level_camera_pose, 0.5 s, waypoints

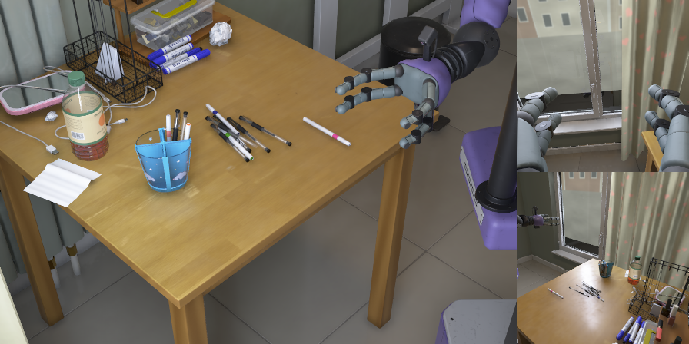R 163 696 939, -74 6 -67, -67 4 74, 110, tips 18 -63 147, 18 63 147, -18 63 147, -18 -63 147. Camera 1049, -1 65 76, 100 2 0
R541674485426506433433504574110t500500500i500500500m500500500r500500500

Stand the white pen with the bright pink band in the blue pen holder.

R525677503408507461463517591079t500513500i500479498m500479498r500521498
